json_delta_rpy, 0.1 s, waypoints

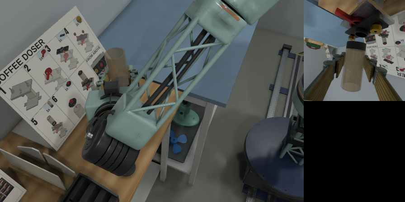R 702 518 1038, 44 -83 -35, 87 49 -8, 56. Camera 368 1021 1629, 27 -58 -77, -91 -41 0

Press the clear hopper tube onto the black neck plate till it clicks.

{"arm": {"position": {"x": 2.2, "y": 1.7, "z": -11.0}, "rotation": {"roll": -1.9, "pitch": -5.1, "yaw": 1.0}, "grip": 0.26}}
